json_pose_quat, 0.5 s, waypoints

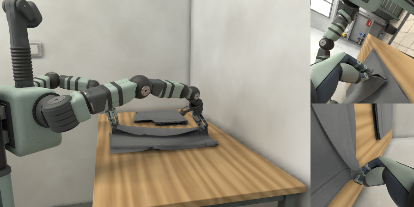R 726 -365 51, 20 -48 -86, 68 70 -23, 0, tips 15 31 105, 17 46 106, 5 42 107, -10 38 102. L 452 -11 71, -1 -44 -90, 59 72 -36, 0, tips 10 -31 105, 20 -41 105, 6 -44 108, -10 -38 103. Base. Camera -338 -957 419, 75 63 -20, 64 -77 -1
{"right": {"position": [0.726, -0.365, 0.051], "rotation": [0.181, 0.335, 0.903, -0.197], "gripper": 0.000, "thumb": [0.015, 0.031, 0.105], "index": [0.017, 0.046, 0.106], "middle": [0.005, 0.042, 0.107], "ring": [-0.010, 0.038, 0.102]}, "left": {"position": [0.452, -0.011, 0.071], "rotation": [0.064, 0.303, 0.926, -0.214], "gripper": 0.000, "thumb": [0.010, -0.031, 0.105], "index": [0.020, -0.041, 0.105], "middle": [0.006, -0.044, 0.108], "ring": [-0.010, -0.038, 0.103]}, "base": [0.000, 0.000, 0.000]}

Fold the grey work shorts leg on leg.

{"right": {"position": [0.715, -0.378, 0.066], "rotation": [0.181, 0.335, 0.907, -0.181], "thumb": [0.015, 0.051, 0.098], "index": [0.017, 0.037, 0.102], "middle": [0.004, 0.033, 0.102], "ring": [-0.010, 0.039, 0.102]}, "left": {"position": [0.436, -0.034, 0.103], "rotation": [0.072, 0.307, 0.928, -0.197], "thumb": [0.014, -0.051, 0.098], "index": [0.017, -0.032, 0.102], "middle": [0.004, -0.033, 0.103], "ring": [-0.010, -0.039, 0.102]}}
